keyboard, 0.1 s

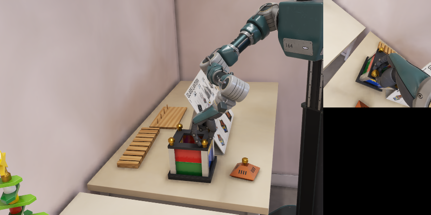R 102 557 1068, 0 100 0, -93 0 37, 11, tips 3 36 123, 25 61 125, 6 61 125, -11 42 56, -22 42 51. Base. Camera 714, -3 36 93, 100 9 0

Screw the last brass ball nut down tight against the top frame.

> thumb 1 -1 0 index 0 2 0
